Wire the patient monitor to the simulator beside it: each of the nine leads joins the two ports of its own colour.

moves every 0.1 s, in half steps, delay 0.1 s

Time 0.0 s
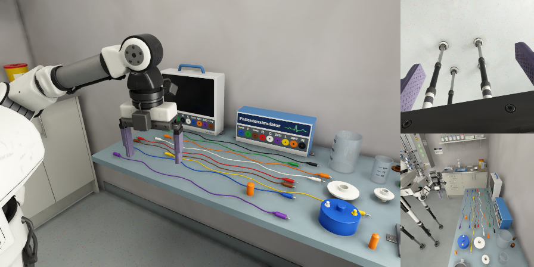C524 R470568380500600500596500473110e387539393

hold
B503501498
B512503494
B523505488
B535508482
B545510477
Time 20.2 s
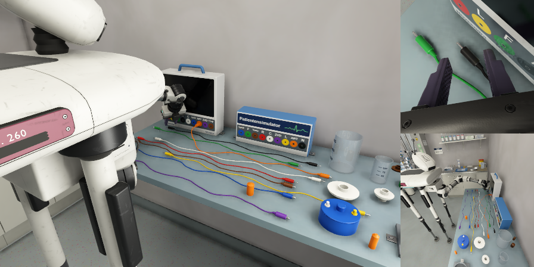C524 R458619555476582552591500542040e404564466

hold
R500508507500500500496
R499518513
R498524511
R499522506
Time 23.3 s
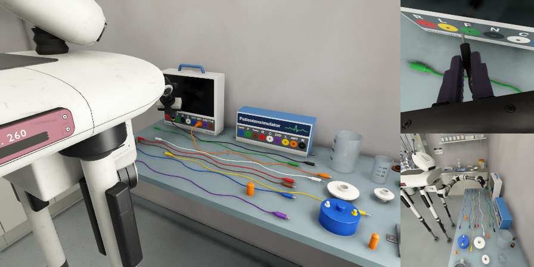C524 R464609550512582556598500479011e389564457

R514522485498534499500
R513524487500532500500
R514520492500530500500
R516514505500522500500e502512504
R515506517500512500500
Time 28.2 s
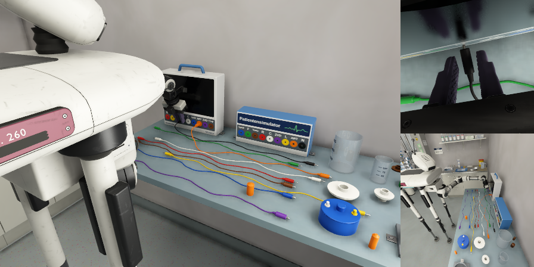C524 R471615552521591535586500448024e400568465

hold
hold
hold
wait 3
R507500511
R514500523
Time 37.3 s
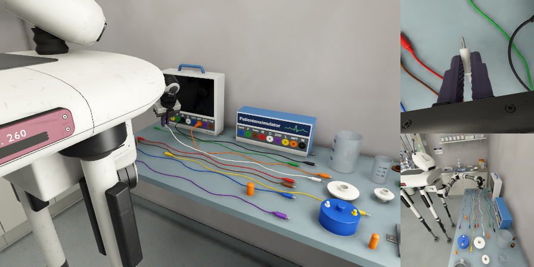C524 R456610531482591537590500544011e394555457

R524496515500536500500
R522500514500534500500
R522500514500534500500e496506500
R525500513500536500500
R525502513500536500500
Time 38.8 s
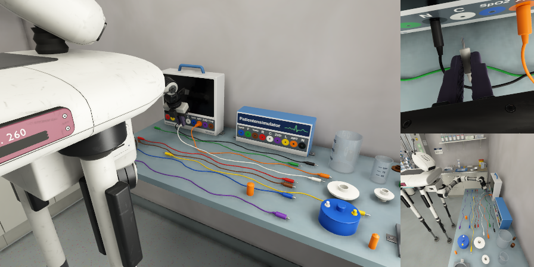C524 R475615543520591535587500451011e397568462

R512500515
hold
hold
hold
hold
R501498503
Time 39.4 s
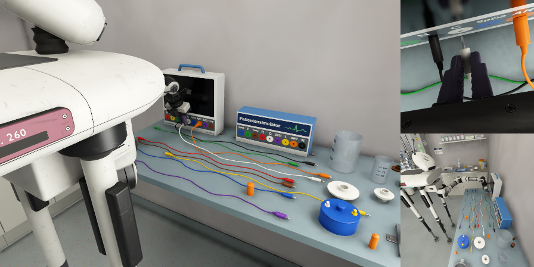C524 R477615545521591535586500448011e398569464

R503498507
R505498510
R507500511
R509500512
R510500518
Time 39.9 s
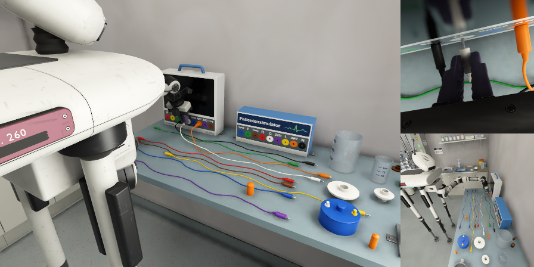C524 R478615547521591535586500448011e401569465

R514500523
R514500523
R514500523
R509500515
R505500508
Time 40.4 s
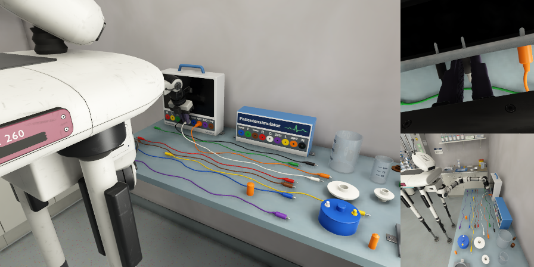C524 R479615549520592533586500448011e404570467

R500500500e485496490
R498500499
hold
hold
R500500500500502500514
hold
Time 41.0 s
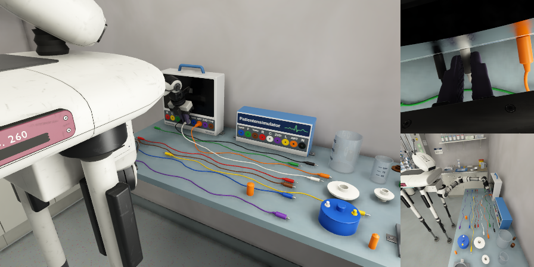C524 R479615549521591535586500448011e403569466

hold
hold
hold
hold
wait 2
R492480490500492500500
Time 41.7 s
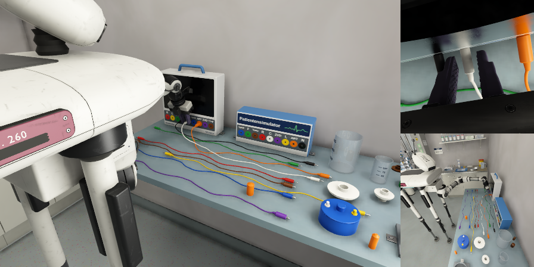C524 R479615549521591535585500448025e403569466

R483462482500482500500
R476466490500474500500
R470486503500468500500
R468498510500464500500e495478492
R468500510500462500500
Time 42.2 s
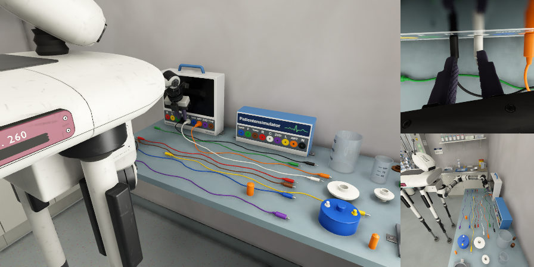C524 R472609548512591539596500471025e400564464

R468498510500462500500
R468500510500464500500
R470500510500464500500
R469500509502464501500
R469500509502464501500
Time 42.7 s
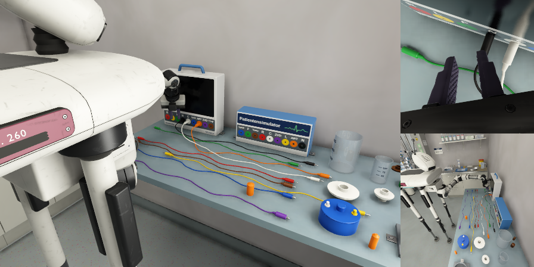C524 R464609550499591541600500502025e401561463

R469500509500462500500e511486502
R469498509500462500500e512486503
R469498509500464500500e512490503
R469504509500464500500
R470508507500464500500
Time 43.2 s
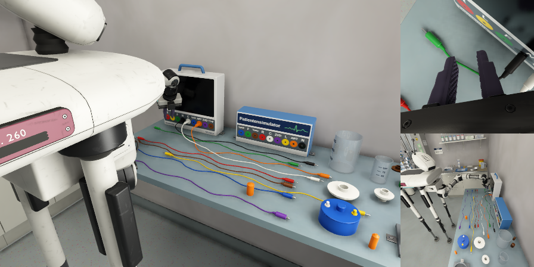C524 R456609553485591538593500537025e403559464

R469514509500464500500
R470522507500464500500
R470526507500464500500
R470526507500464500500e515508510
R470526507500464500500e516504508
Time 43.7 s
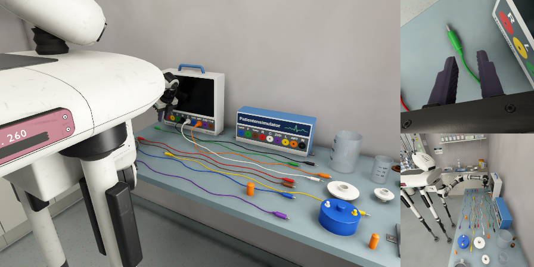C524 R447615555473591531575500566025e407561466

R472522506502466501500e515510510
R481518504500476500500
R489512503500486500500
R494504501500492500500
hold
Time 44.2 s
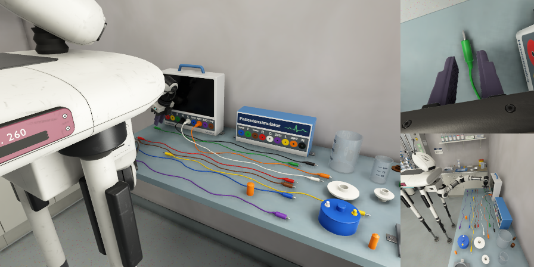C524 R441619556467591523557500582025e410564468

hold
hold
R493512503
R489524507
R489526507500502500500
R494522506
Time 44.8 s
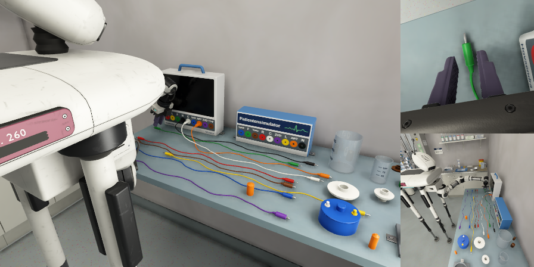C524 R440623557467591523557500582025e410566468

R498518503
R500518500
R500510500
hold
R500500500500500500476
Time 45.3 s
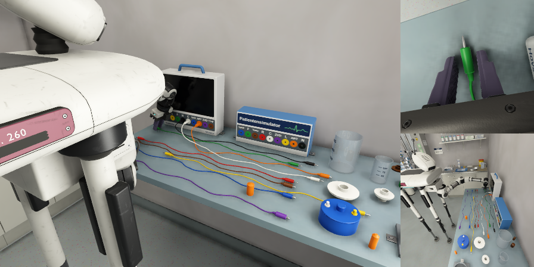C524 R439627557467591524558500582025e409568469

hold
hold
hold
hold
hold
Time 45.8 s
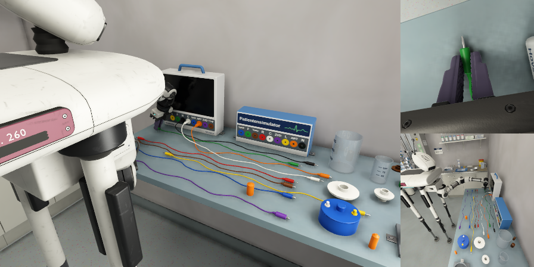C524 R439627557467591524558500582011e409568469

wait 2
R502472501500508500500
R504448500500518500500e494466491
R508446498500526500500
R512458496499532502500
R515470495500536500500
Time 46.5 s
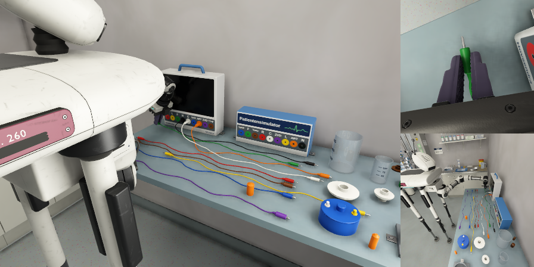C524 R441617557471591528569500572011e407562466

R518474494500536500500
R518478494500536500500
R519478496500536500500
R518482494498536499500e483492489
R519488493498536499500e483492489
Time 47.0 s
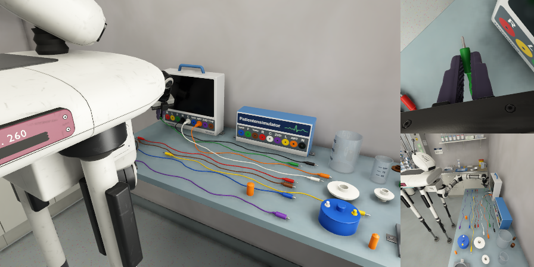C524 R446610556482591537590500544011e401560463

R519494493500536500500
R519498493500536500500
R519500493500536500500
R519502493500536500500
R519504493500536500500
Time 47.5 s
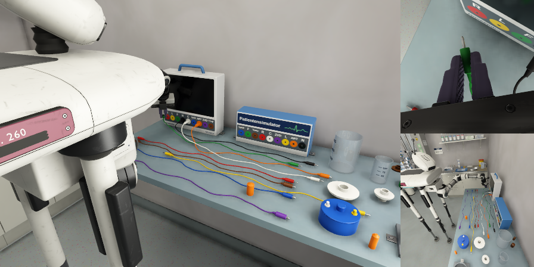C524 R451609554495591541599500511011e396561461

R519508493498536499500e487510494
R520512491498536499500e489510495
R519514493500536500500
R519516493500536500500
R519516493500536500500
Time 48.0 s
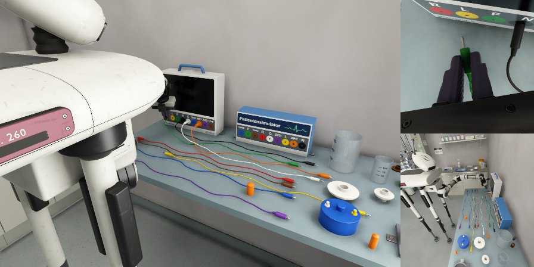C524 R456612552509591540597500476011e393566460

R519516493500534500500
R519514496500532500500
R521510508500526500500e513510510
R519504519498518499500
R511500516
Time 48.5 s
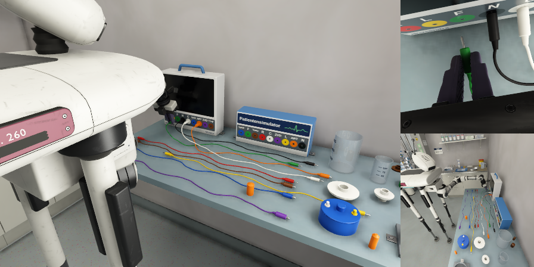C524 R461615551520591536587500451011e393570461

R504500505
R500500500502500501500
hold
hold
R501500503
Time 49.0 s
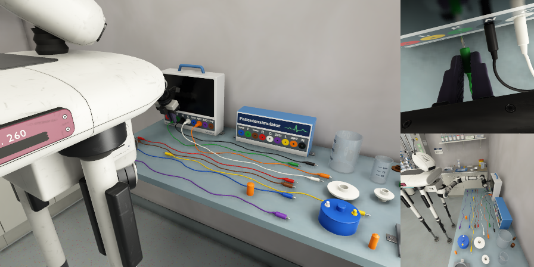C524 R462615553521591535585500448011e395570462

R503500507501500498500
R505500510
R505500510
R509500512
R511500516
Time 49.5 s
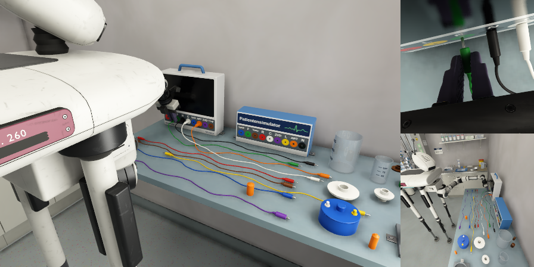C524 R463615555522591535585500448011e398571464

R513500520
R514500523
R512500519
hold
R503500507
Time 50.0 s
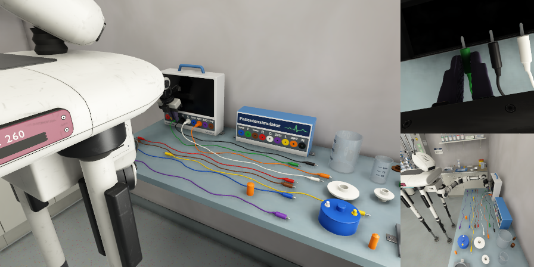C524 R465615558521592533585500448011e401571466

R500500500
R499500497
hold
hold
R498500499500500500514
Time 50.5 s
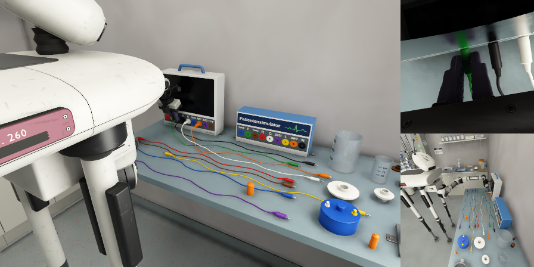C524 R465615558522591536585500448011e400572465

hold
hold
hold
hold
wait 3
R499480487500508500500e491482492
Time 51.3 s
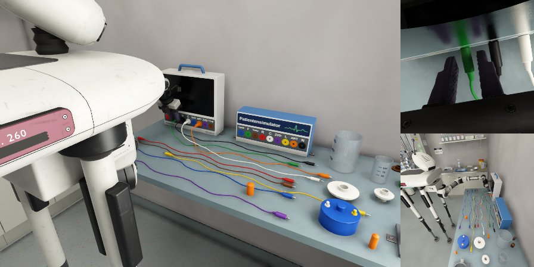C524 R465615558521591535585500448025e399572465

R503462473500516500500e484478488
R529466457500522500500e487486490
R560486445500528500500e498496499
R580496439500532500500e507502504
R586500438498532499500e515504510
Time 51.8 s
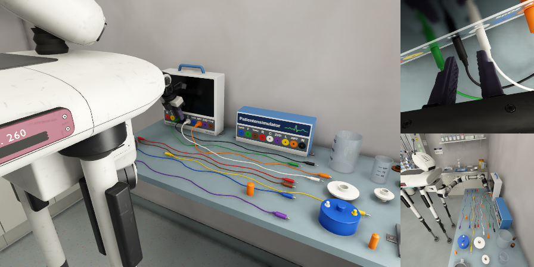C524 R473609547528591531574501433025e397568463

R587500436497530501500e521500511
R587500436499530502500e525502513
R589500437500532500500e528504515
R586500438500532500500e532506517
R586502438500530500500e534506517
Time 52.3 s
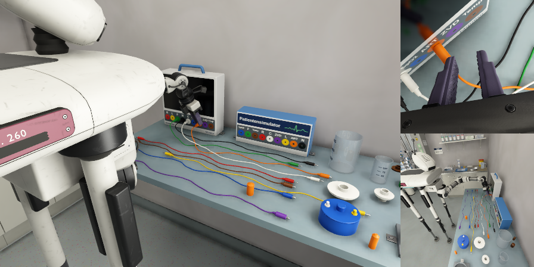C524 R500609528536591520548501412025e405569467

R586502438498530499500e543500518
R586502438498532499500
R584500437500532500500
R585500435500530500500e555500518
R584500437500530500500e556500516
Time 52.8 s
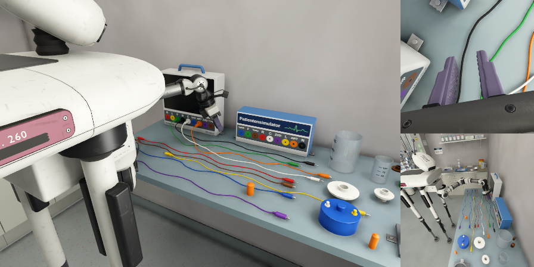C524 R523609511540591509521500402025e418570472

R584500437500530500500e563502516
R584500437498530499500e567504514
R584500437498532499500e571504511
R584498437500532500500e573502508
R584500437500530500500e575502504
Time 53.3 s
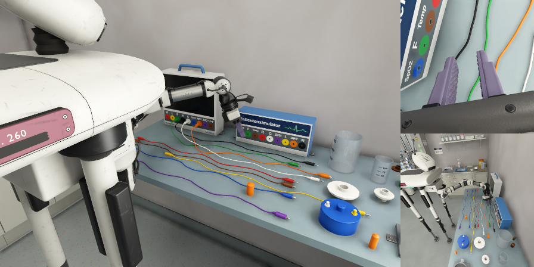C524 R547609494541591496491500400025e437571475

R584500437500530500500e582506501
R584500437500532500500e582506497
R584500437500530500500e585502492
R581506438500530500500e586504487
R578512440500530500500e583510484
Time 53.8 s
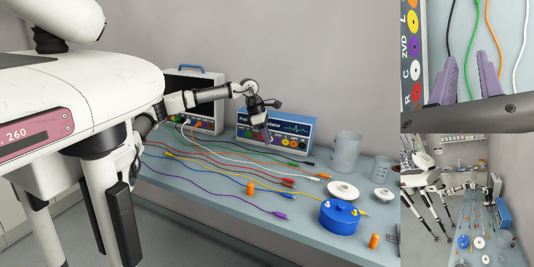C524 R570610476537592485463500407025e460572474

R571526447500526500500e577516482
R561538455500522500500e563524483
R546542465501516498500e546520486
R532536475501512498500
R517520487
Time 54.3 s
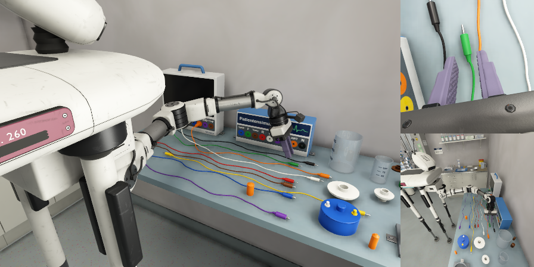C524 R584619465534592478446500416025e476577469

hold
hold
hold
hold
hold
R507514497
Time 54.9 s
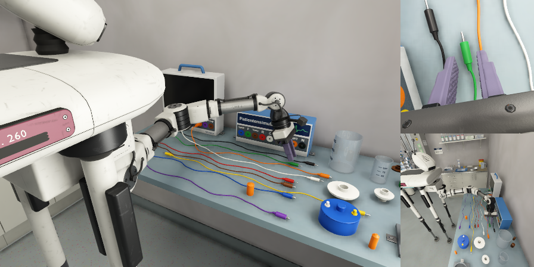C524 R585620465534591478445500416025e477577469

R515526495500498500500
R512530496
R504526498
R501516498
hold
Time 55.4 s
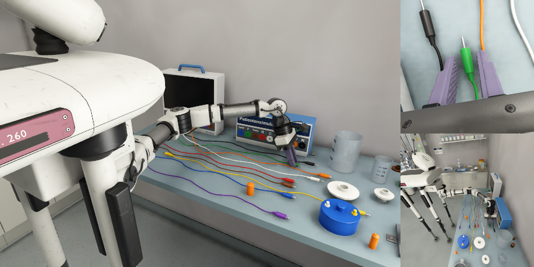C524 R587626464534591478446500416025e478580469

R500504500500500500476
hold
hold
hold
hold
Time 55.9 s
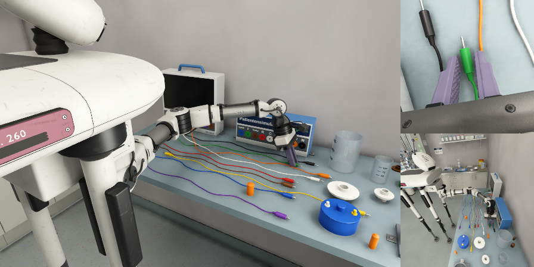C524 R587626463534591478446500416011e478581469

hold
hold
hold
R501478503500492500500
R499454506500482500500e489468503
R487444513500474500500e477462507
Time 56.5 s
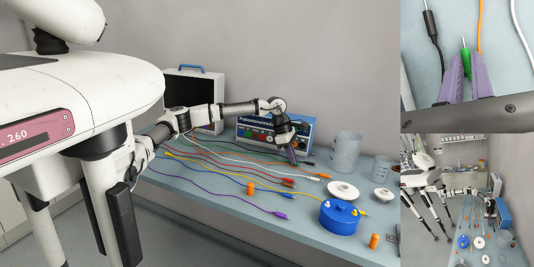C524 R587621464536591480452500412011e477577469

R475452522500468500500e468464510
R468462529500466500500
R465468530500466500500
R463474529500464500500
R463482529500464500500
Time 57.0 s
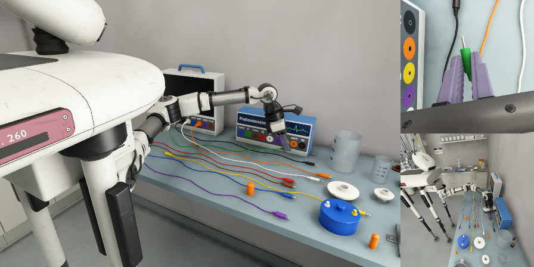C524 R580611471540591491478500402011e469571471

R465492530500466500500e461476506
R465496530500466500500
R462498531500464500500
R462500531500464500500
R463500529502466501500
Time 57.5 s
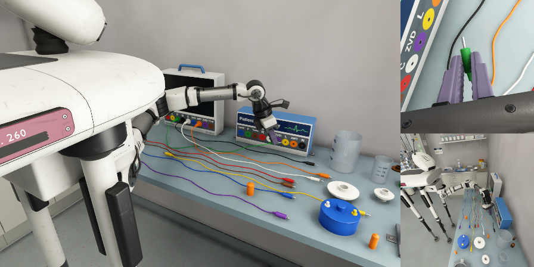C524 R568609479541591506516500401011e455565473

R463500529502466501500
R460500530499464502500e471478498
R460500530500464500500e471480498
R463500529500466500500e473482497
R462500531500466500500e476482497
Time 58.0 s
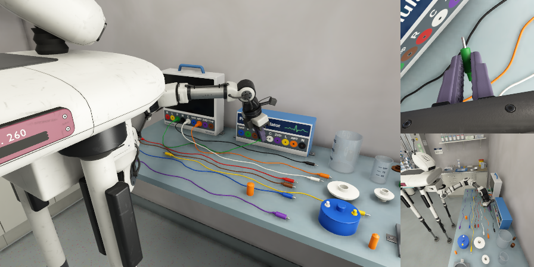C524 R558609487536591519547500412011e447560473

R461502528500464500500e476484497
R460506530500464500500e480488497
R460514530500466500500e480490497
R460520530502466501500
R466522528502466501500
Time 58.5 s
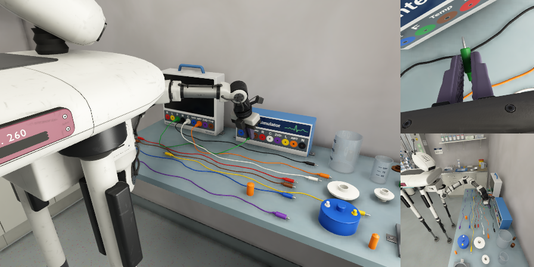C524 R547612495527591530574500432011e441557472

R473520528500470500500
R488514530500476500500
R504506528500484500500
R507500516500492500500
hold
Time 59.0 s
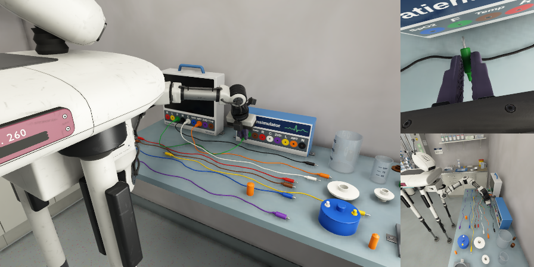C524 R544615502521591535585500448011e443558473

hold
R500500500
R502500501
R506500506500498500500
R510498511
R510498514499498502500
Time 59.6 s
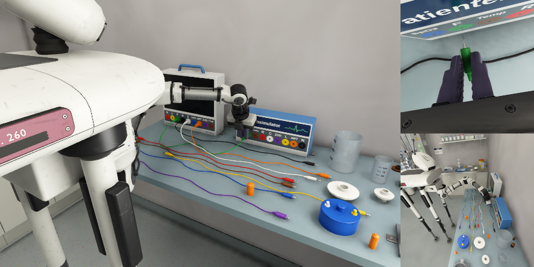C524 R545615503521591535586500449011e444558473

R508500514e513498499
R509500512e510498499
R511500516e512502500
R514500523e514502500
R514500523e512506500
